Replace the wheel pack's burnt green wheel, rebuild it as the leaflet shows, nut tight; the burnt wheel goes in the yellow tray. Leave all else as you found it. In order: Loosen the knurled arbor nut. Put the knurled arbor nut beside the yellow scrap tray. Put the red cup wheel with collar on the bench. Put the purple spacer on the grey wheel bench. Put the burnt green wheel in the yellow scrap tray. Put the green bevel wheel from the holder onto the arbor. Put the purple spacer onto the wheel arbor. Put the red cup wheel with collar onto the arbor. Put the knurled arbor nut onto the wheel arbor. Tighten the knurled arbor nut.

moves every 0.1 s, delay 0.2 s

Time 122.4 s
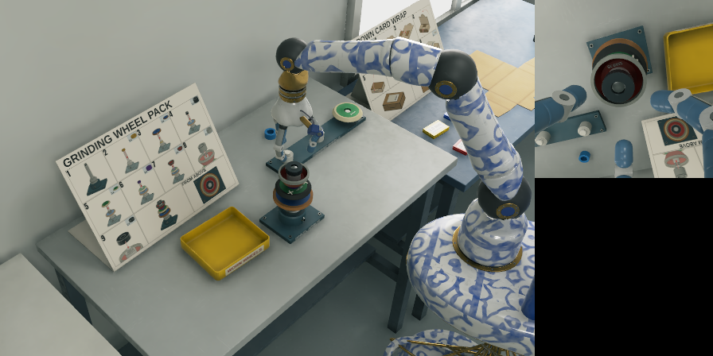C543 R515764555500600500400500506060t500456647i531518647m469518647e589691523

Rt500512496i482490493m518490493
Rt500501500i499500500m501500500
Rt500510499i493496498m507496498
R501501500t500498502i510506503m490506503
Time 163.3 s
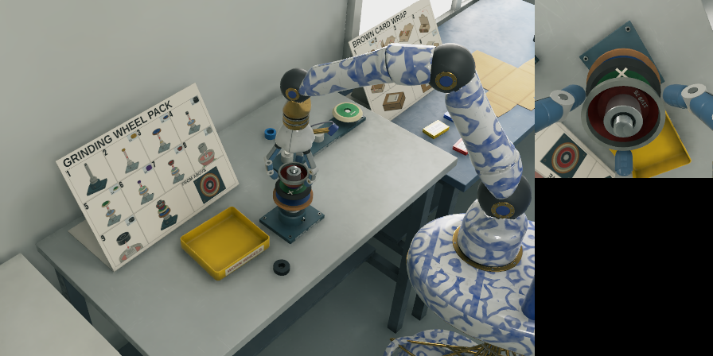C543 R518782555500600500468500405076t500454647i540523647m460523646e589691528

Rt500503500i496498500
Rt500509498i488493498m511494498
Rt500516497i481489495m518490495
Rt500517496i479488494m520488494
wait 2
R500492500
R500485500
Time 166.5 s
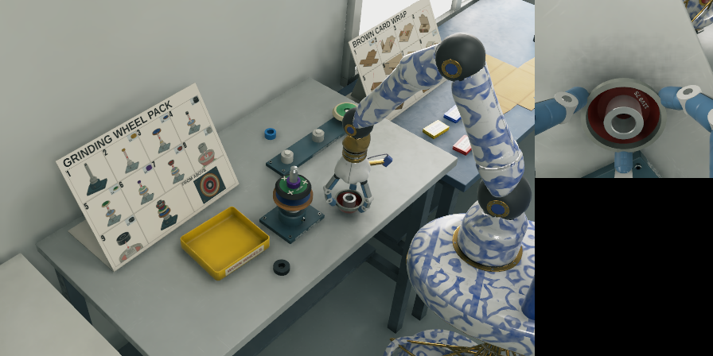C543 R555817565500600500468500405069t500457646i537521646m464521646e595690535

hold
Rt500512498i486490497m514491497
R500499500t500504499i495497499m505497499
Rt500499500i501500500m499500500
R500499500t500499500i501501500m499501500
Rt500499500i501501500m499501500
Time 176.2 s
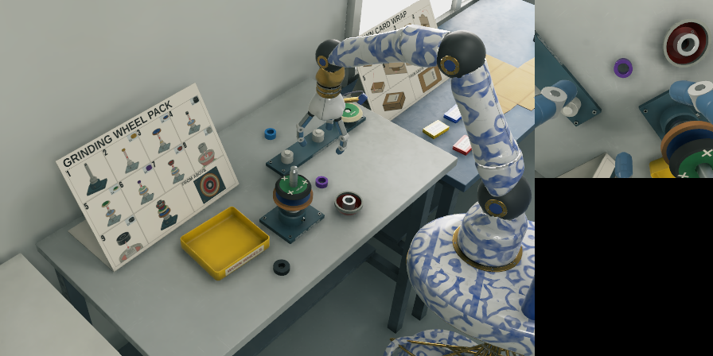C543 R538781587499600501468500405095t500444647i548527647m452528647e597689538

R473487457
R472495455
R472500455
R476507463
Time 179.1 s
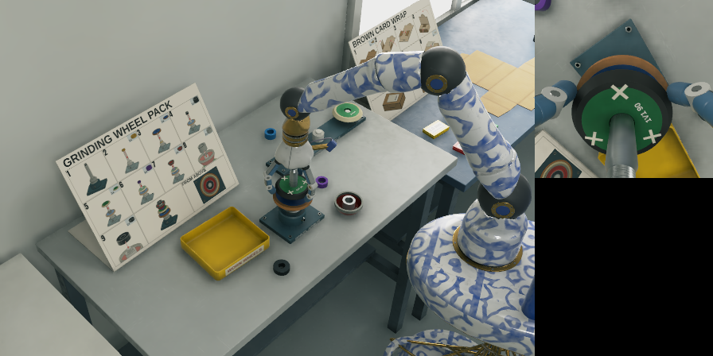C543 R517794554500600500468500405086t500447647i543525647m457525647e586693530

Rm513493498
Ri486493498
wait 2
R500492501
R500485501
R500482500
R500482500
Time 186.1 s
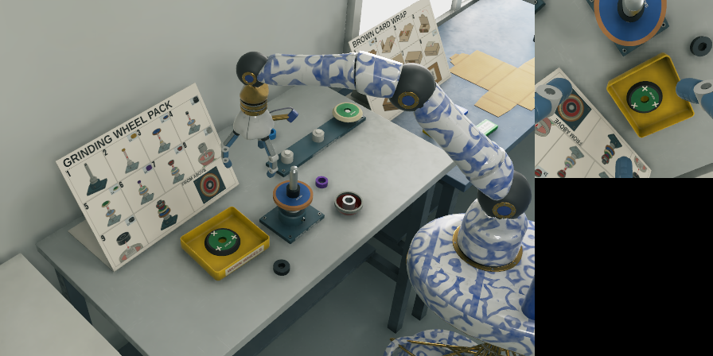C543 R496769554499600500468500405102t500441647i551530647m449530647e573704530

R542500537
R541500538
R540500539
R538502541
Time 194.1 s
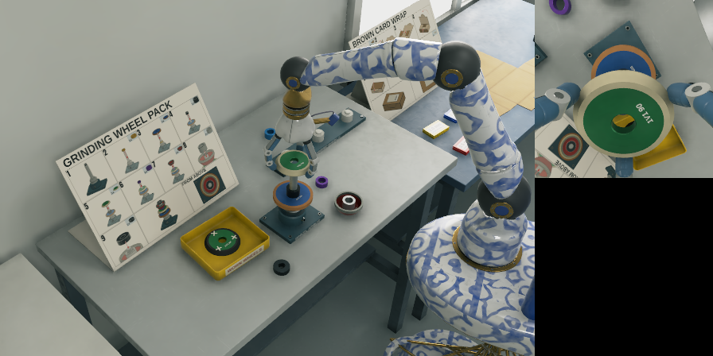C543 R518774554500600500468500405084t500449646i543525646m457525647e592690529

R500500500
R500504500
R500509501
R500512501
R500513500
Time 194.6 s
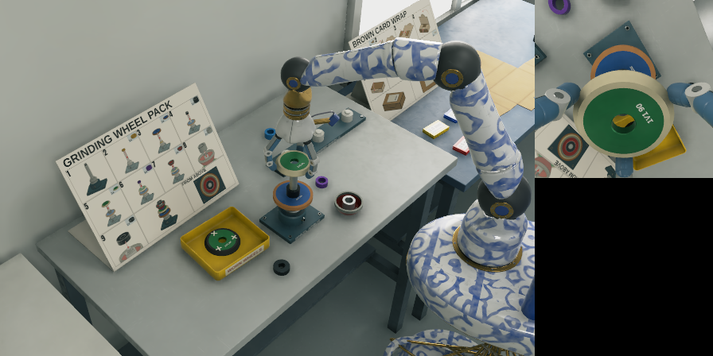C543 R518775554500600500468500405084t500449646i543525646m457525647e592690529

R500513500e495502498
R500513500
R500513499
R500513500
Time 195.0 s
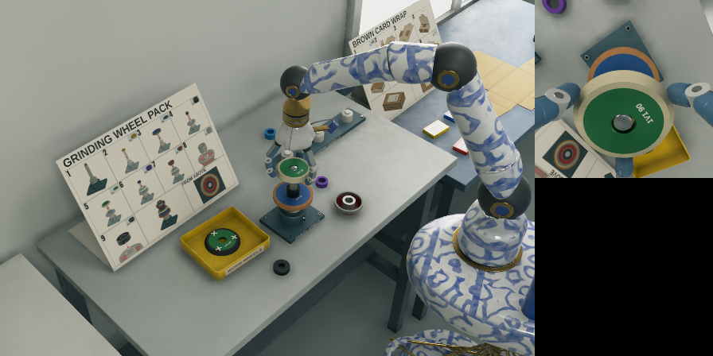C543 R517781555500600500468500405084t500449646i543525646m457525647e590691529

R500513500m518491497
R500513500
R500513500
R500513500
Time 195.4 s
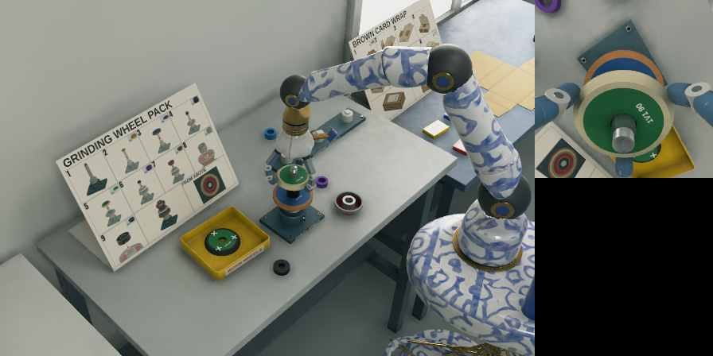C543 R517787554500600500468500405084t500449646i543525646m458525647e588692529

R500512499
R500509499
R500505500
hold
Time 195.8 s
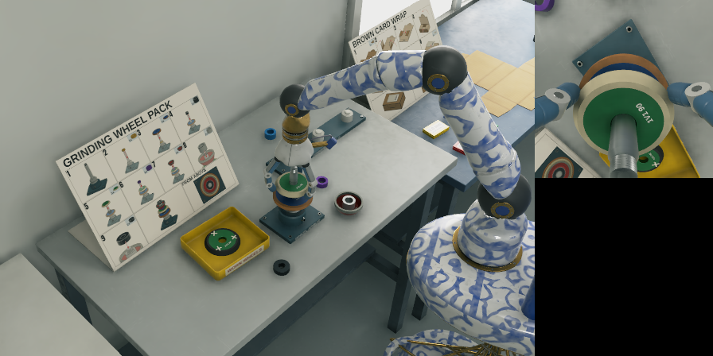C543 R517793554500600500468500405084t500449646i544525646m458525647e586693530

hold
Rt500507499i491495499m509495499
Rt500499500i500500501m501500500
R500499500i501500500m499500500
Rt500499500i501501500m499501500
Rt500498500i501501500m498501500
Rt500498500i502501500m498501500
Rt500495500i504502500m495503500
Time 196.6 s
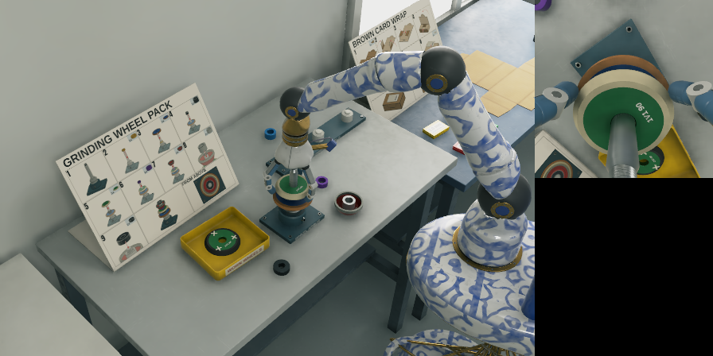C543 R517794554500600500468500405089t500446646i546526647m456526647e586694530

Rt500497500i503502500
Rm497501500
R500498500
R500487500m499500500
R500473500t500504500i498499500m502498500
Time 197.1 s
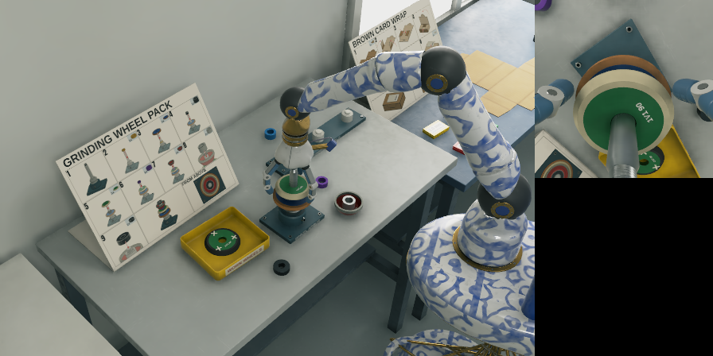C543 R517794554500600500468500405097t500443646i549528647m452529647e586694530

R501462500t500510500i493496500m507496500
R501458501t500512500i490494500m510494500
R503459504t500510500i490494500m510494500
R506465510t500511500i490494500m510494500
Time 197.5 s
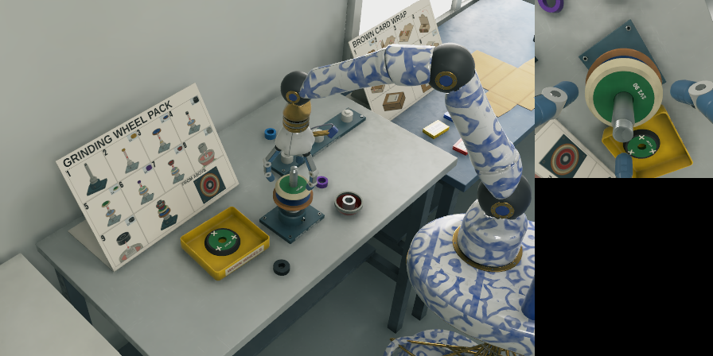C543 R518781554500600500468500405087t500450646i545526647m455526647e589691529

R515479524t500511500i489494500m510494500
R523493538t500512500i489494500m511494500
R528504545t500502499i497498499m503498499
R529511545t500506498i491495497m509495497
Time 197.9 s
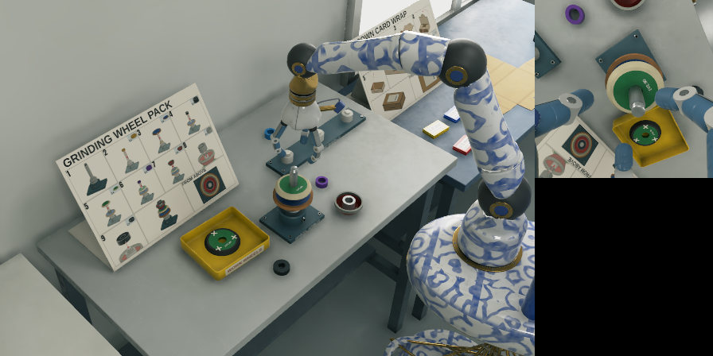C543 R522769562500600500468500405059t500463647i533519647m467519647e595689529

R527521542t500503500i497498500m503498500
R523531537t500504500i495497499m505497499
R518542528t500499501i501501501m499501501
R513550519t500501500i498499500m502499500
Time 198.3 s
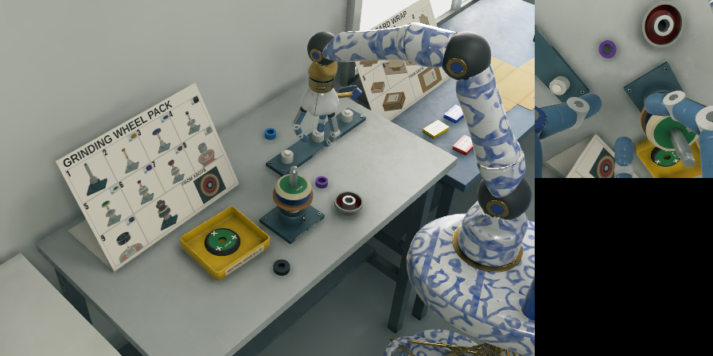C543 R534776580500600500468499405044t500470646i526515646m474515646e598688535

R507553511t500506499i492496498m508496498
R503553505t500501500i498499500m502499500e481514511
R501544501t500499501i503502501m497501501
R500532499i505503502
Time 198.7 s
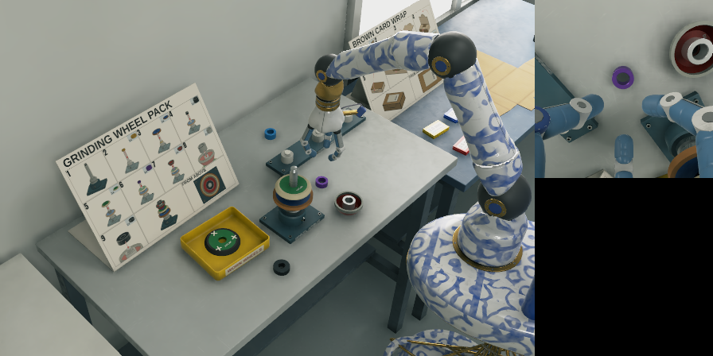C543 R539797588500600499468499405036t500473645i522512645m478513645e594693542

R500518499
hold
hold
hold
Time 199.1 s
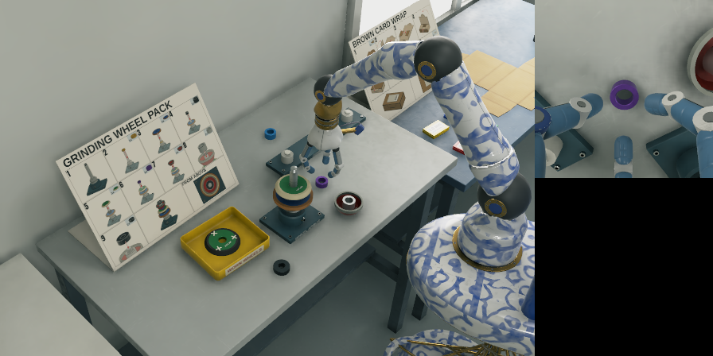C543 R539809588500600500468500405044t500470647i526515647m474515646e588697545

R500507500
R500515500
R500520499
R500521499t500503500i497498500m502499500
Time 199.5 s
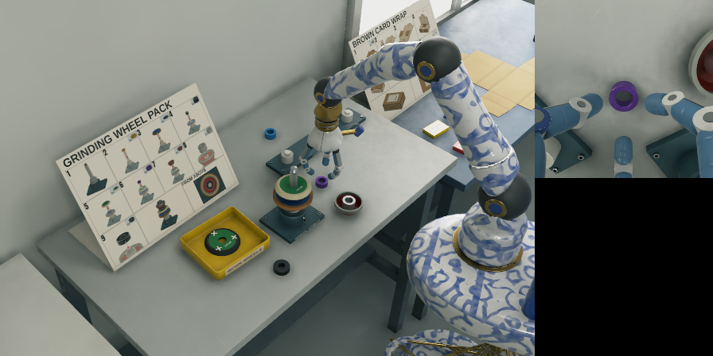C543 R539811588500600500468500405044t500470647i526515647m474515646e587697545

R500518499t500505500i495497500m504498500
R499513500t500505500
R500506500t500505500i495497500m504498500
Rt500505500i495497500m504498500
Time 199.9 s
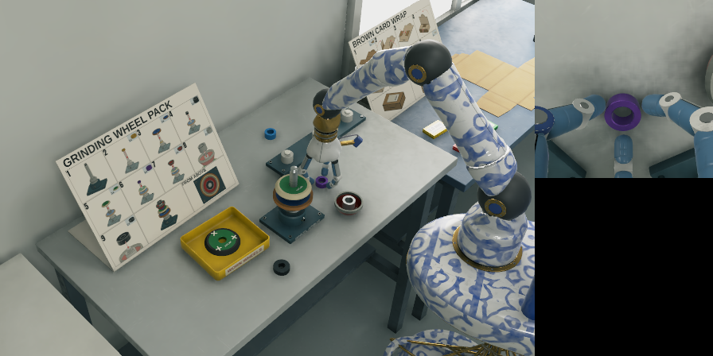C543 R539820588500600500468500405038t500474647i523513647m476514646e584701548

R500500500t500505500i495497500m504498500
Rt500501499i498499499m501500500
Rt500506497i491495496m508496497
Rt500512494i484491491m515492492
Rt500516493i480488489m519489490
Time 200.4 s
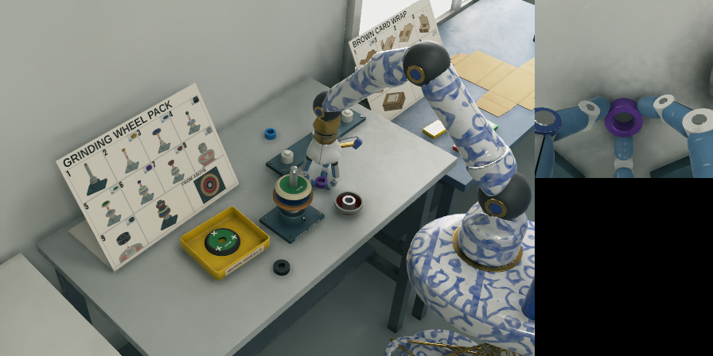C543 R539821588500600500468500405031t500477647i520511648m479512647e583702548

hold
hold
R500491500
R500481500
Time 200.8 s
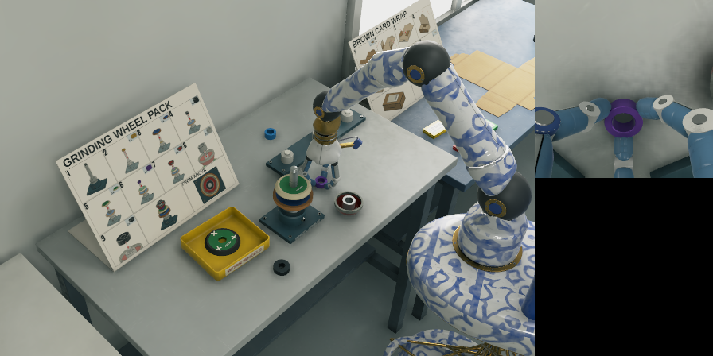C543 R539821588500600500468500405028t500478646i518511646m480512646e583702548

R500469500
R500461500
R500453500
R500448500
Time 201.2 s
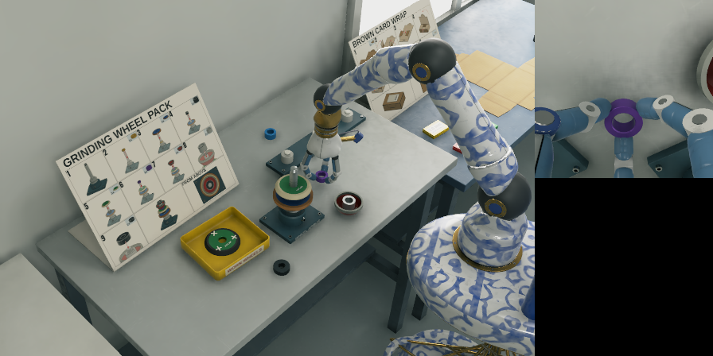C543 R539813588500600500468500405028t500478646i518511646m480512646e587698546

R500446500
R499447498
R495450491
R489453483
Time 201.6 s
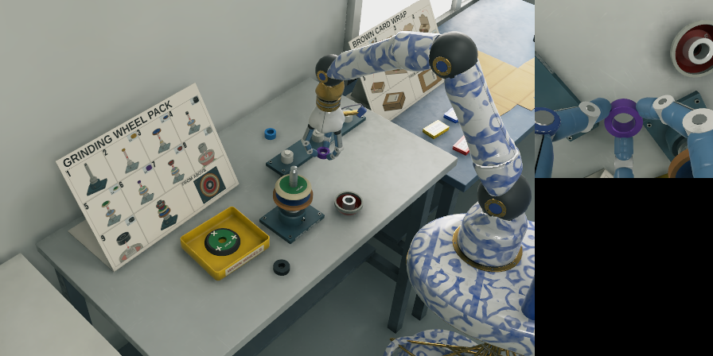C543 R539791588499600500468500405028t500478646i518511646m480512646e595692541

R482464472
R476476462
R472488457
R472496455
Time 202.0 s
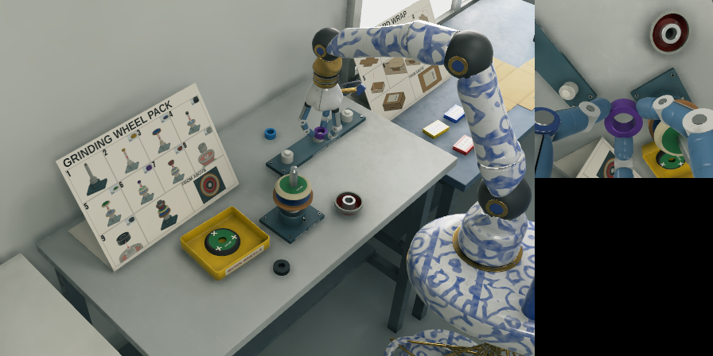C543 R534772580499600500468500405028t500478646i518511646m480512646e599688535

R474501457
R476503462
R484509475
R492515487
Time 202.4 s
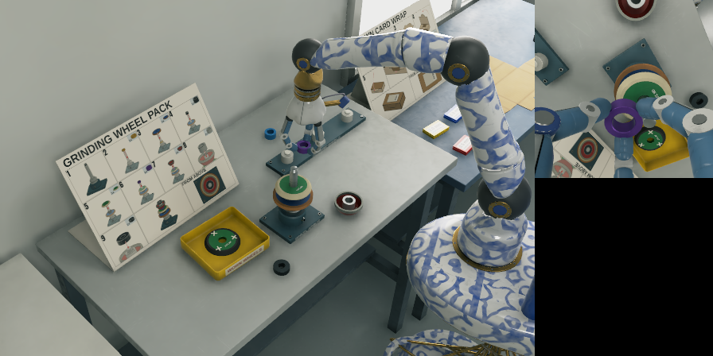C543 R523769562500600501468501405028t500478646i518511646m480512646e596688530

R498511495
R499504499
hold
hold
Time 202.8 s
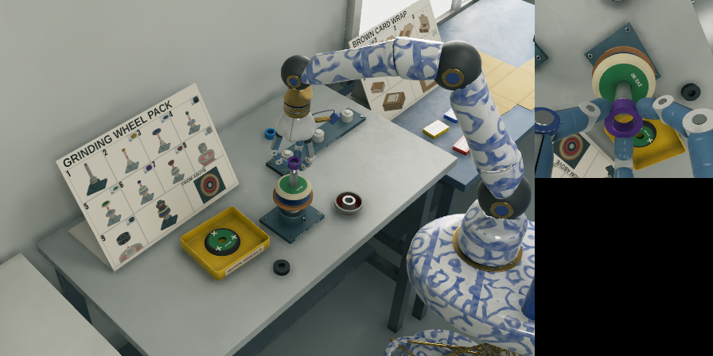C543 R518774554500600500468500405028t500478646i518511646m480512646e592690529

R501506501e497500497
R501513501
R500518500
R501520500
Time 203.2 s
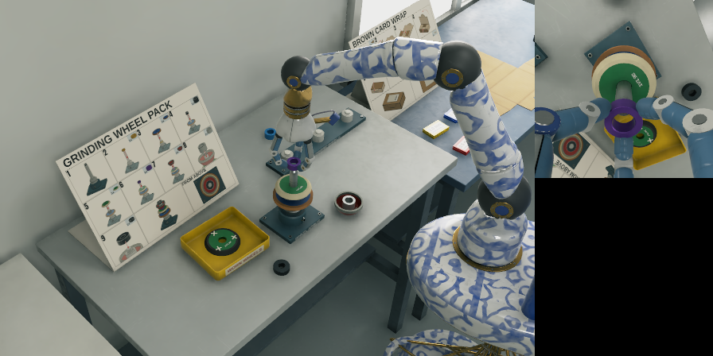C543 R518775555500600500468500405028t500478646i518511646m480512646e592690528

R500520500
R500519500
R500517500
R501514500
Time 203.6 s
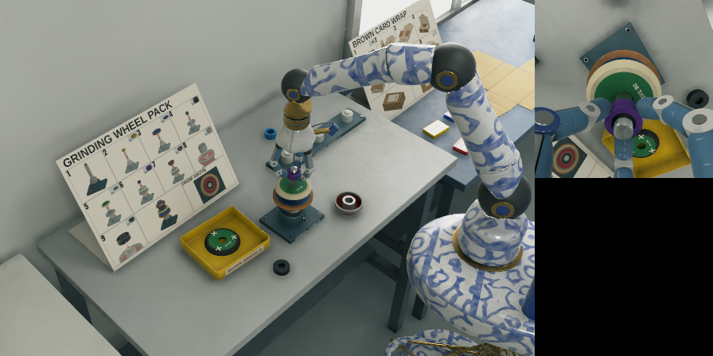C543 R518783555500600500468500405028t500478646i518511646m480511646e589691529

R500508500
hold
hold
Rt500511496i486492493m513491494
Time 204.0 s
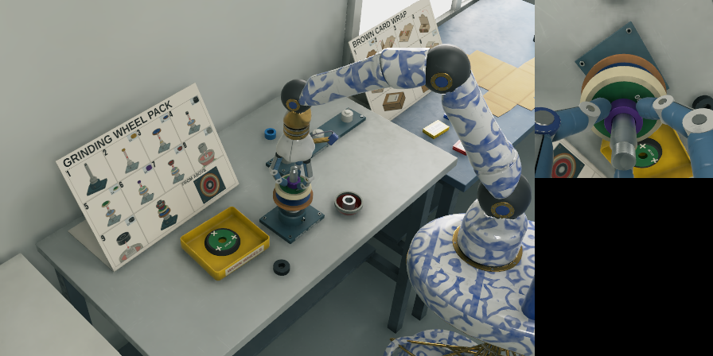C543 R518789555500600500468500405028t500478646i518511646m480511646e588692529

R500499500t500504499i495497498m505497498
Rt500499500i501500500m500501500
Ri501501500m499501500
Rt500498500i501501500m499501500
Rt500498500i501501500m498501500
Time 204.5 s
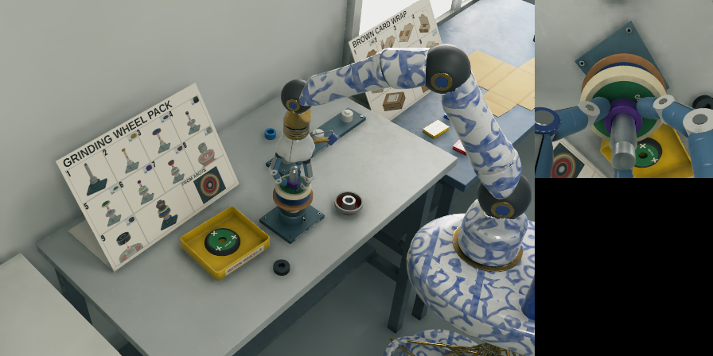C543 R518789555500600500468500405030t500477647i519511647m479512646e588692529

Rt500497500i502501500m497501500
Rm498501500
R500498500i503502500
R500488500t500493500i507504500m495503500
R500477500t500488500i511507500m490506500
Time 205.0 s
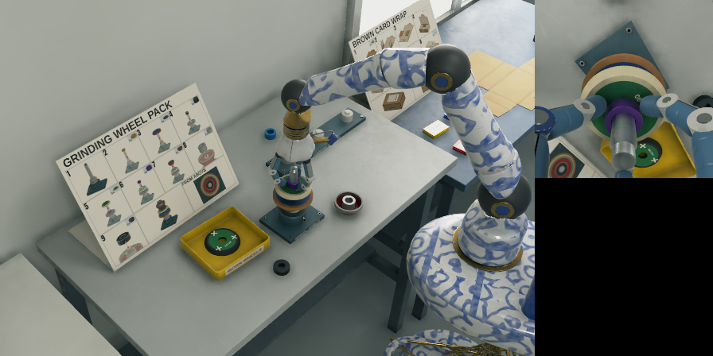C543 R518789555500600500468500405037t500473647i522513647m476514646e588692529

R500466500t500484500i515508500m486508500
R502462501t500482500i516509500m484510500
R508466503t500486500i513507500m488507500
R517474505t500492500
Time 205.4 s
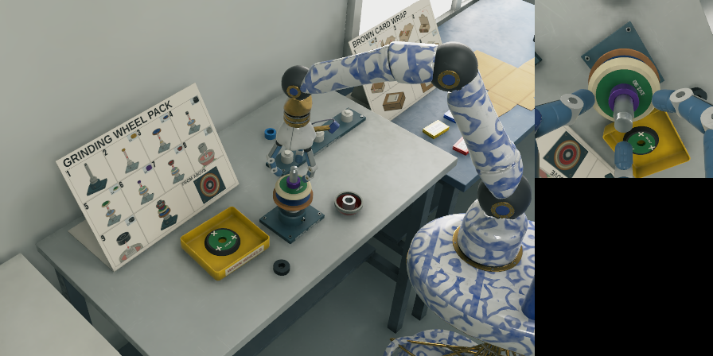C543 R518778555500600500468500405064t500460647i534520647m465520647e591690529

R531486509
R542497512
R547506514
R547512514
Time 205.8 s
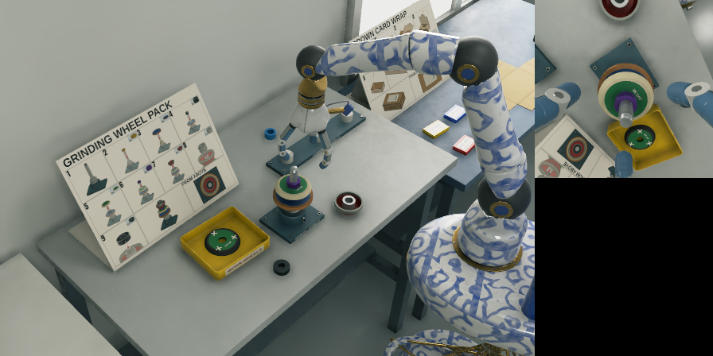C543 R528769558499600500468500405086t500449647i544525647m456525647e599686527

R543522512
R537531510
R528539509
R520544506
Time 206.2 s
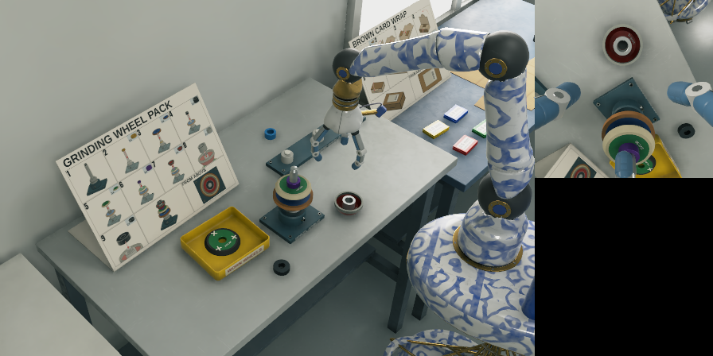C543 R547776563499600500468500405086t500449647i544525647m456525647e612682525

R511548503
R505548501
R502539500
R501528500
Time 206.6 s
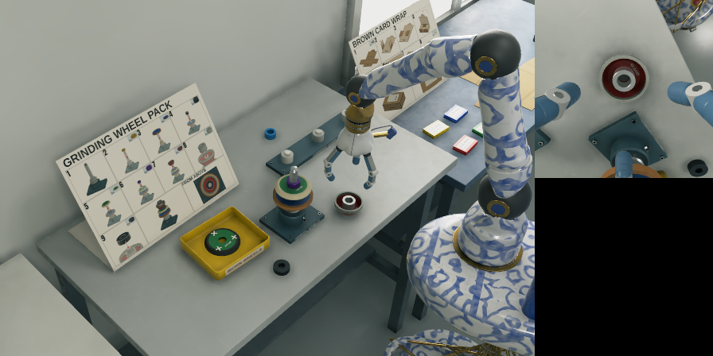C543 R555796565500600500468500405086t500449647i545526647m456525647e609683528

R500514500
hold
hold
hold
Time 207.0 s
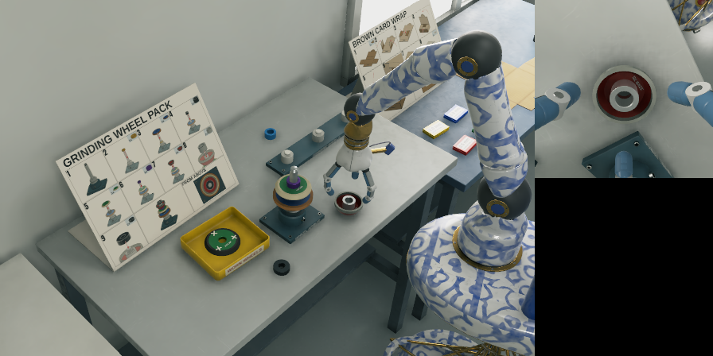C543 R555806565500600500468500405086t500449647i545526647m456525647e602686532

hold
R499500500
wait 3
R500508500
R500516500
